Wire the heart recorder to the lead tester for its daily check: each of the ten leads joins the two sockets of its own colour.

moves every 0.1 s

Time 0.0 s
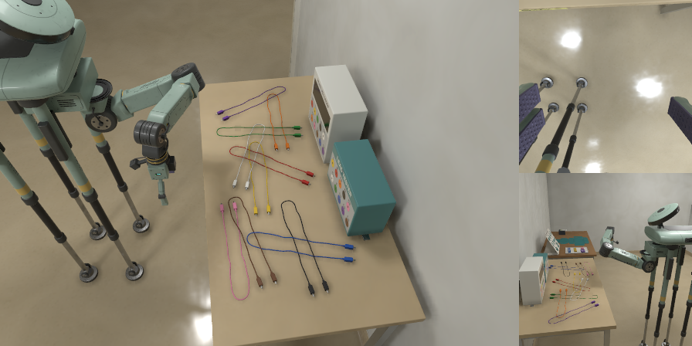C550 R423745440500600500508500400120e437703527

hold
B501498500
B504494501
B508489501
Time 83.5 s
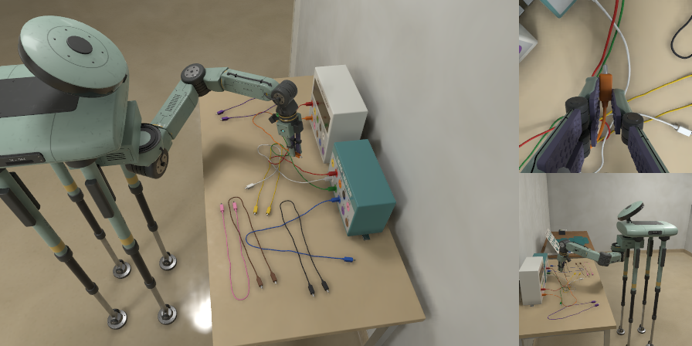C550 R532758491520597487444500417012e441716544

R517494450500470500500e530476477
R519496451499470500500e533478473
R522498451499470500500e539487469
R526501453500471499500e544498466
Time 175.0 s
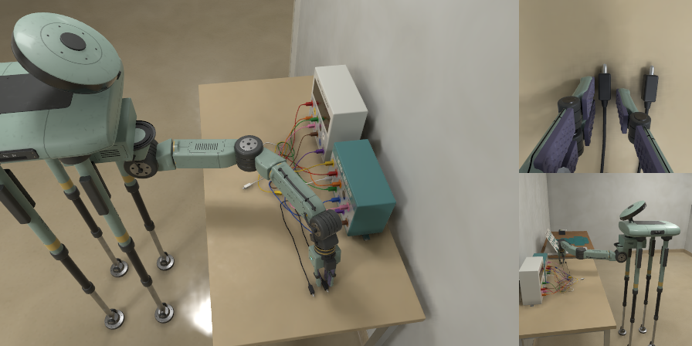C550 R549787379508597477405500470023e490732465

R500501500500500501477
hold
hold
hold
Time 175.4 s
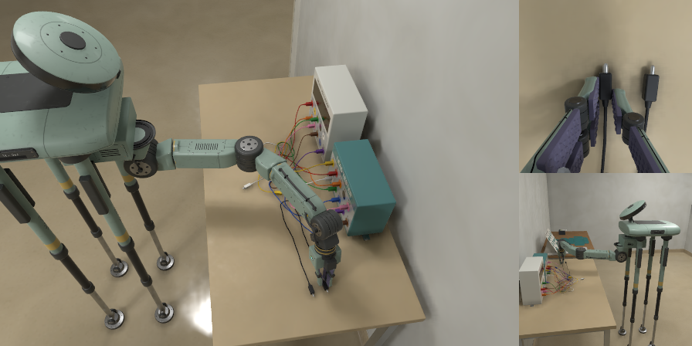C550 R549787379507597477405500470013e490732465

hold
hold
hold
hold
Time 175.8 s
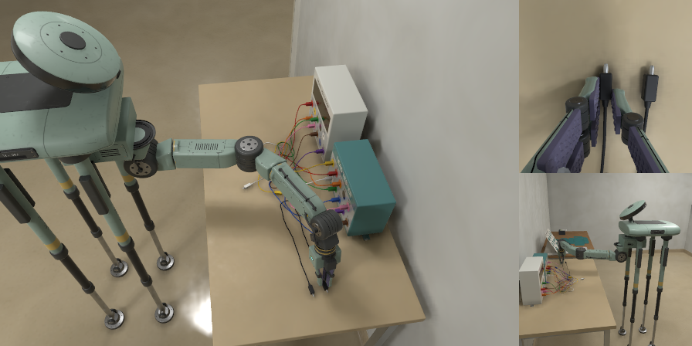C550 R549787379507597477405500470012e490732465

hold
hold
R500492501500498500500
R500482505500496500500
R498473515500488500500
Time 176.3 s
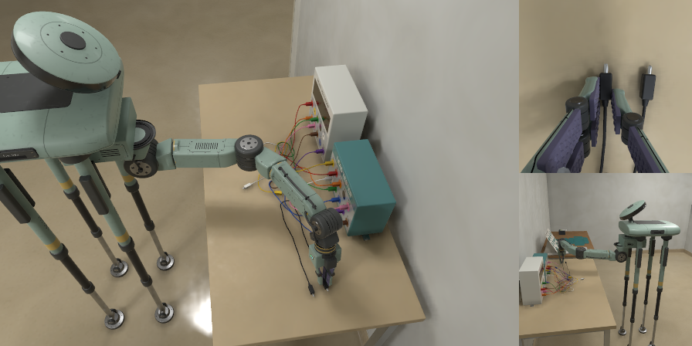C550 R549783379508597477406500467012e490731466

R495470526500480500500
R493470537500473500500e494477539
R492471544500469500500e491473542
R492474549500467501500
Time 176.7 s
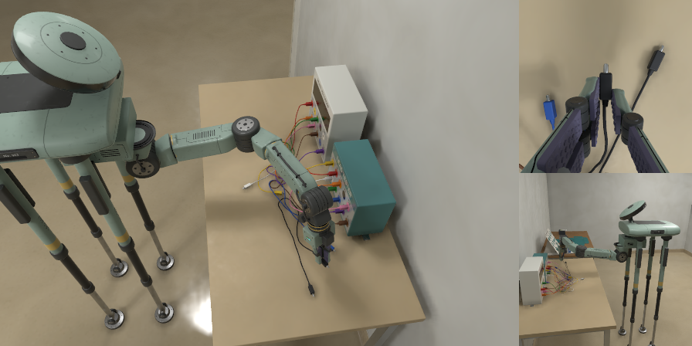C550 R546771394517597481424500435012e488721481

R493477549500468501500
R495480550501467501500e486481534
R497482552501467501500e485481531
R499484553500467501500e484482529
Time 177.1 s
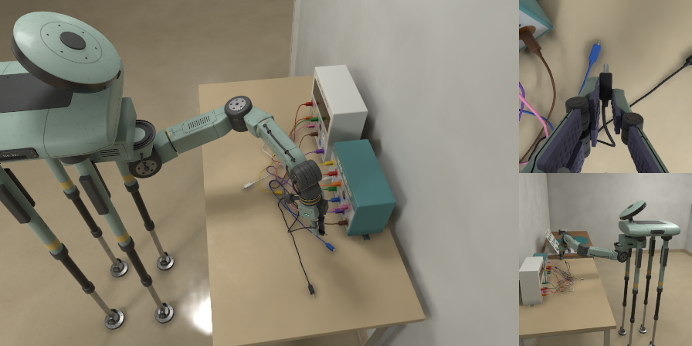C550 R544762415523597491462500408012e482714496

R503487554500467501500e484485527
R508492552500470501500e487490521
R514497550501473500500e490494516
R523505542501481500500e496501508
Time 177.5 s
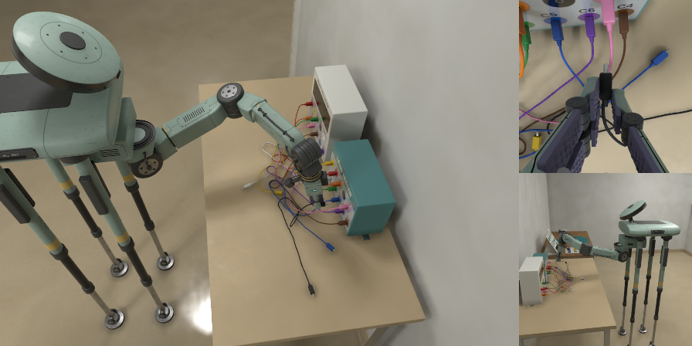C550 R547758437524597501506500400012e476709507

R527510528500491500500e502506500
R525511514
R518508505
R510504501
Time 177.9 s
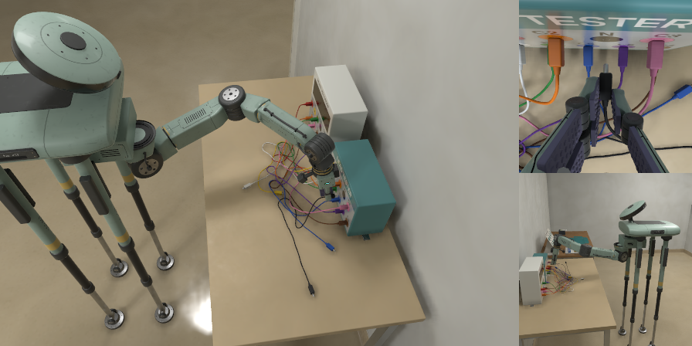C550 R557762445523597503514500401012e478712505

hold
hold
hold
hold
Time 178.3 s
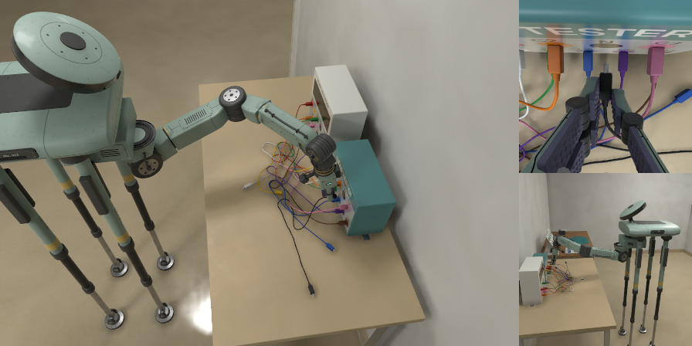C550 R558762445524597503514500401012e478712505

hold
R505499500
R510499501
R511500501
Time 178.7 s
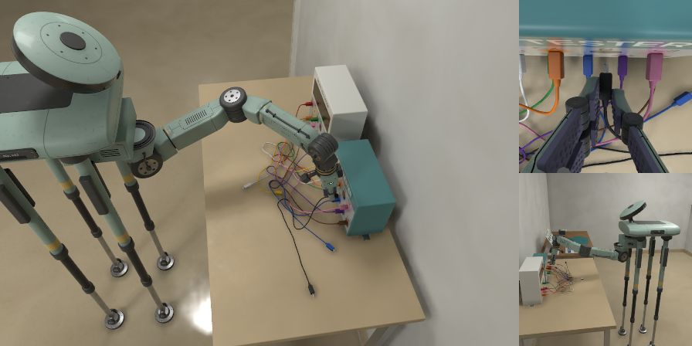C550 R560762445524597503514500401012e479713504

R509500501
R508500501
R508500501
R511500501
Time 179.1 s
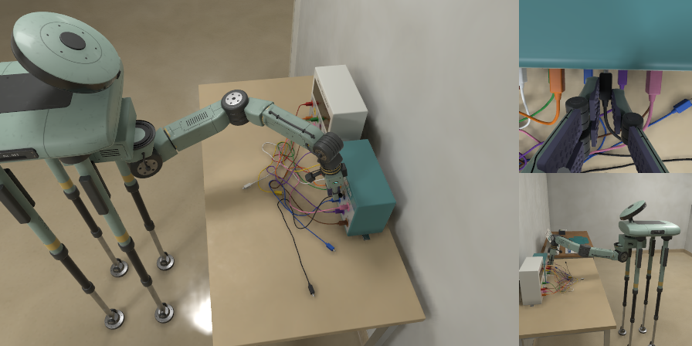C550 R563762446523597503514500401012e480714501

R514501501
R514501502
R511501501
hold
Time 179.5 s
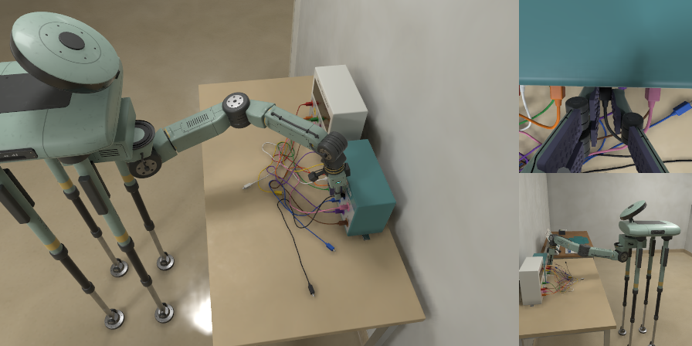C550 R565762446521598503514500401012e481714499

R509501501
R504501500
R499501500e496494507
R498501499e497494505
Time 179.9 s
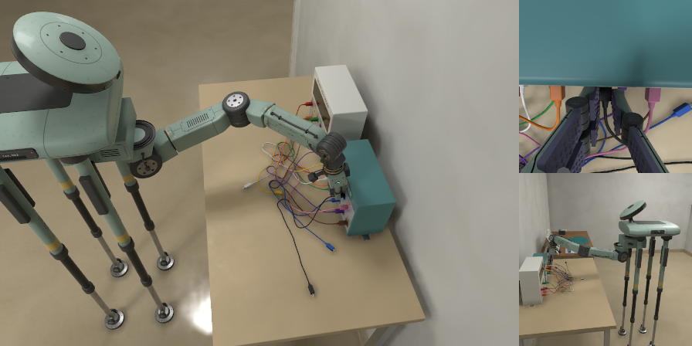C550 R565762446523597503514500401012e481713500

R498500499e499498502
hold
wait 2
R500500500500500500500
hold
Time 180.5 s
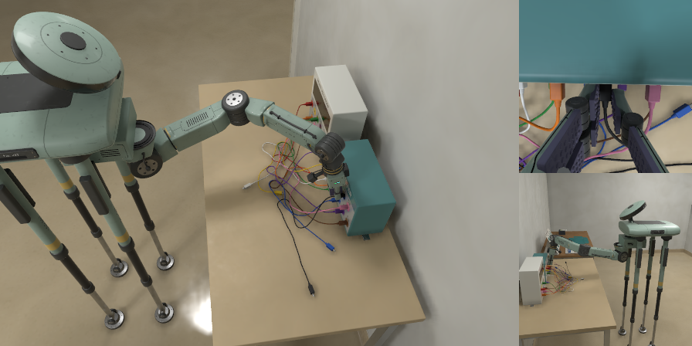C550 R565762446524597503514500401012e480713501

hold
hold
R499500500500500500510
R499500500500500500509
hold
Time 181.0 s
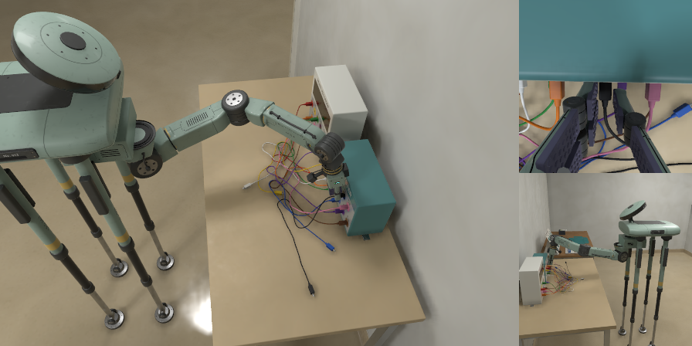C550 R565762446524597503514500401019e480713501

hold
R499497499500500500513
R497490498
R492483492500503500500
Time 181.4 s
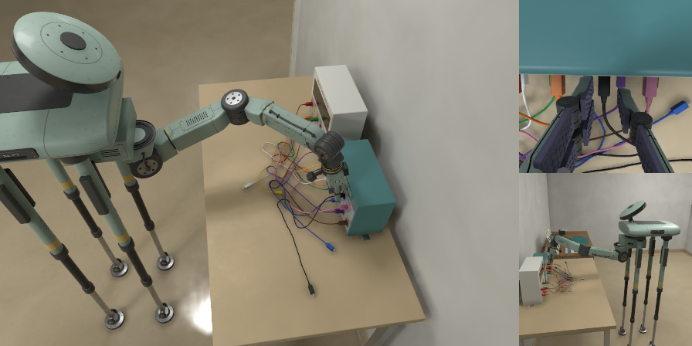C550 R564761446524597503514500401025e480712501

R485480481500509500500
R480483468500516500500
R481492457500524500500e503496490
R485502453500529501500e507502485
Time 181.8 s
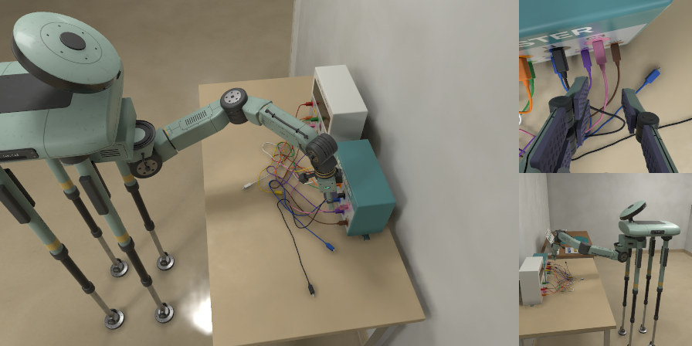C550 R556754431524597497487500401034e480709499

R490511452500531501500e510510482
R494520455500533500500e512518482
R498529460500533500500e511522483
R502535470500529500500e510524485
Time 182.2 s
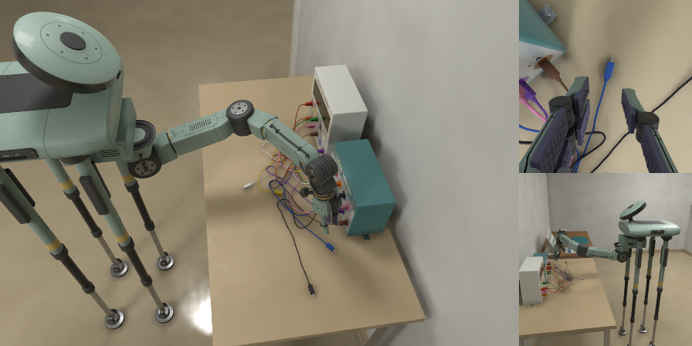C550 R554764413519597487443500418034e484716491

R504537485499523500500e507524494
R504534497499516500500
R504526504
R503515506500502499500
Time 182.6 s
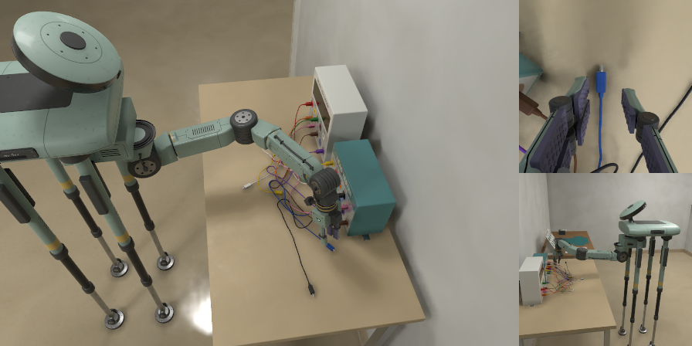C550 R556777412516597483428500430034e486725490

R501507504
hold
hold
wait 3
R501499501
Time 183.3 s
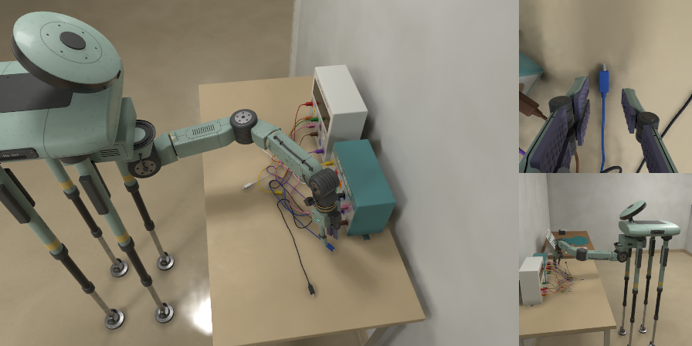C550 R556777412517597483428500431034e486726491

hold
hold
hold
R500510500
R500519500500500500494
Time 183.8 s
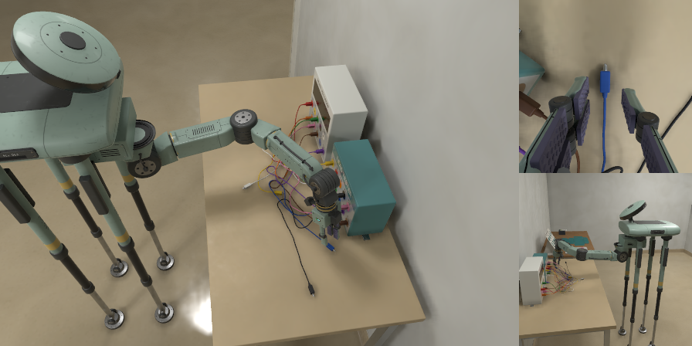C550 R556778412517597483428500431034e486726491

R500521500
R500516500500501500489
R500511500e499503502
R500508500
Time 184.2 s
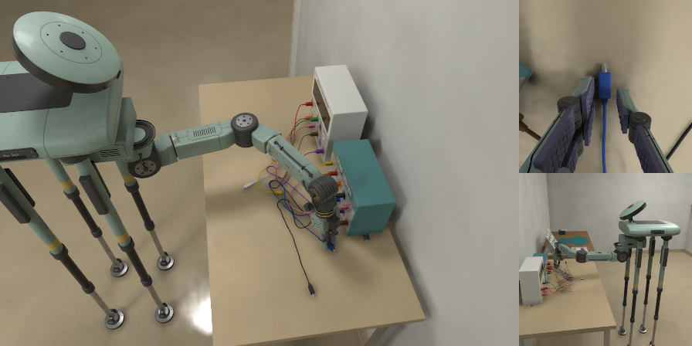C550 R556786412517597483427500431023e487730491

hold
R500501500
R500501500500500500477
hold
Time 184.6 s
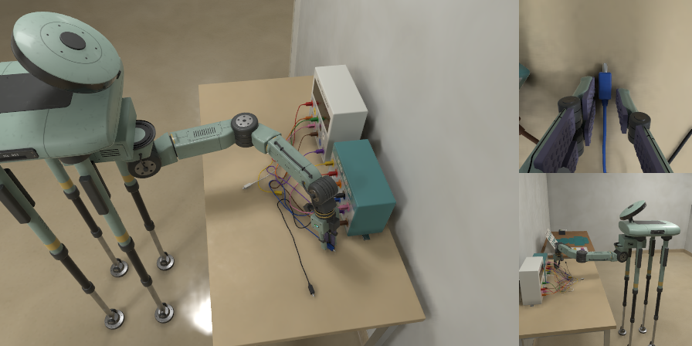C550 R556787413517597483427500431020e486730491

hold
hold
hold
R500500500
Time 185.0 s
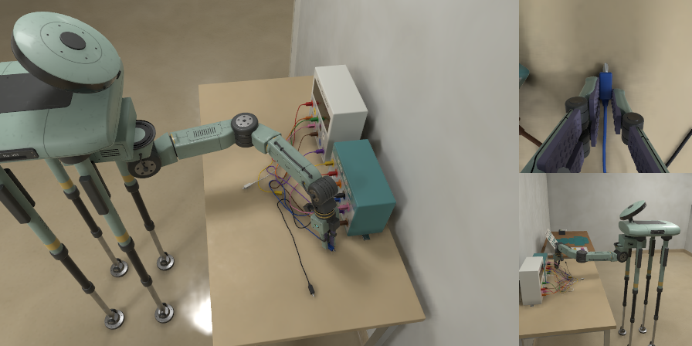C550 R556787413517597483427500431012e487730491

hold
hold
R499491500
R498480501
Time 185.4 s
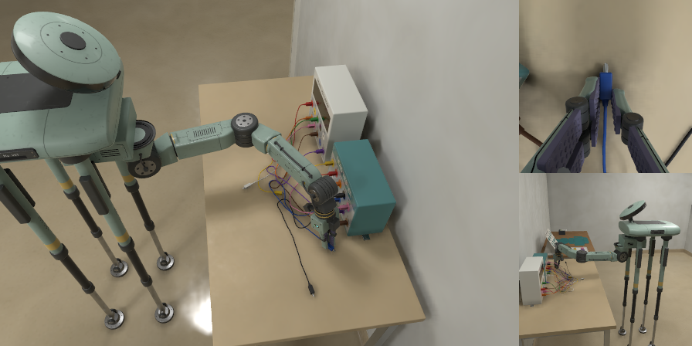C550 R556786412517597483427500431012e486730491

R495467504500499500500
R492457507e495477507
R488448512500497500500e492471511
R486444518500495500500e489469515
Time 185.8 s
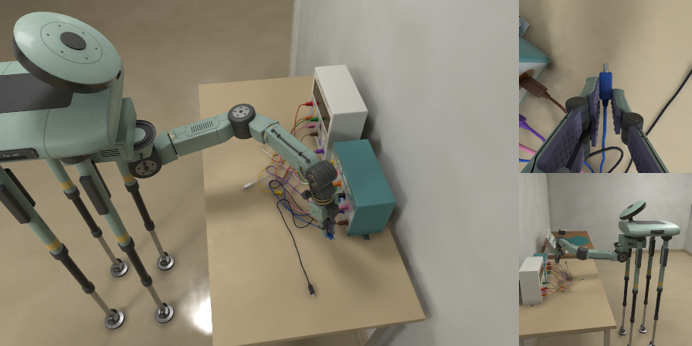C550 R553768416518597483429500429012e484721495

R485447526500493501500e486472519
R485449532500492501500e484473522
R484453539500491501500e481476526
R484459544500489501500e478479528
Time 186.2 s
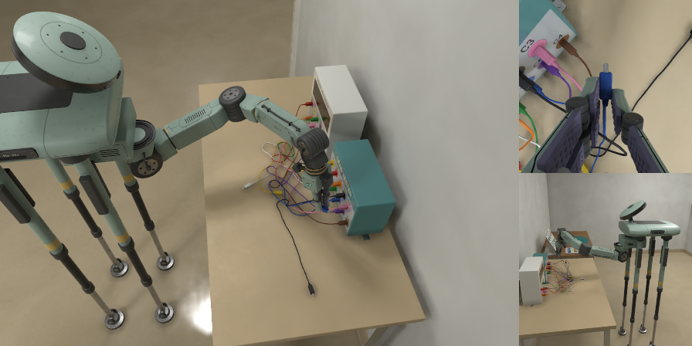C550 R546747428519597485437500422012e477709504

R484466549500488501500e475482531
R484472552500487501500e473485532
R486479556500486501500e472489532
R487484560501485501500e470493532
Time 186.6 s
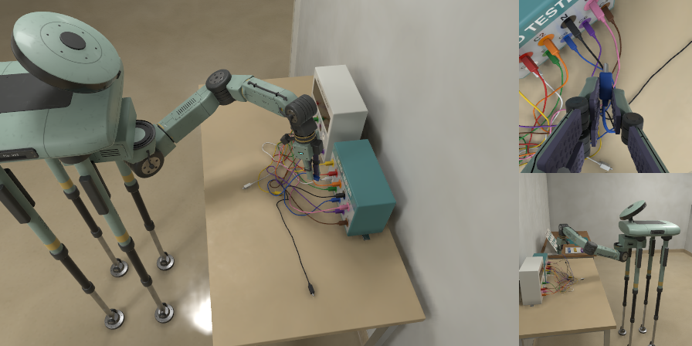C550 R540734450522597488453500412012e466703518

R488491561501485501500e470497531
R490498559500486500500e470500529
R493504560500486500500e470503528
R494509561500485501500e472506525
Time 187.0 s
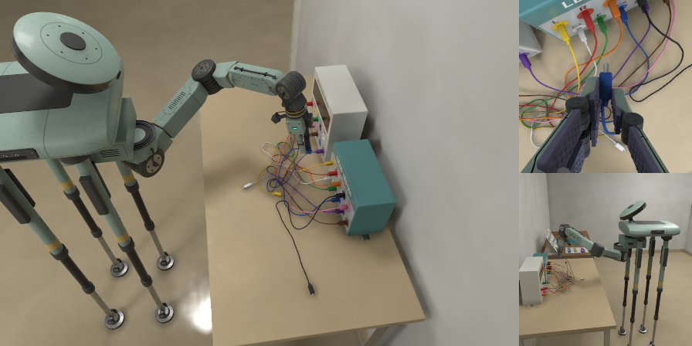C550 R535732476524597493473500404012e453703531

R496515558500485501500e475509522
R498521558501486500500e476512521
R502527554501487500500e482514517
R504532551500487500500e485516515
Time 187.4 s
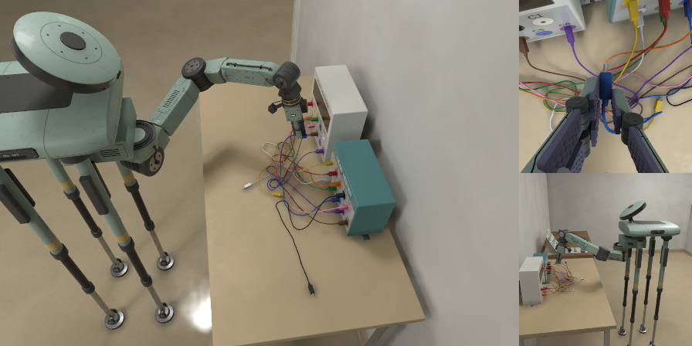C550 R535741500524597498494500400012e443708540

R508539548500488500500e490519512
R511544542501489500500e494521509
R514548534501491500500e500523506
R517550527501493499500e506523503
